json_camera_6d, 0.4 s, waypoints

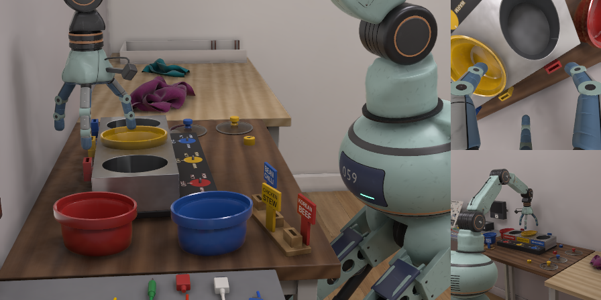R -246 -39 1125, 0 95 32, -83 18 -53, 139, tips 0 -77 147, 67 39 147, -67 39 147. Base. Camera 456, 0 -95 -32
{"arm": {"position": [-0.246, -0.039, 1.125], "rotation": [0.559, 0.261, -0.787, -0.829, 0.177, -0.530], "gripper": 0.139, "thumb": [0.000, -0.077, 0.147], "index": [0.067, 0.039, 0.147], "middle": [-0.067, 0.039, 0.147]}, "base": [0.000, 0.000, 0.000]}

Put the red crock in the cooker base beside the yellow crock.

{"arm": {"position": [-0.212, 0.029, 0.984], "rotation": [0.352, 0.292, -0.889, -0.936, 0.108, -0.335], "gripper": 0.139, "thumb": [0.000, -0.077, 0.147], "index": [0.067, 0.039, 0.147], "middle": [-0.067, 0.038, 0.147]}, "base": [0.000, 0.000, 0.000]}
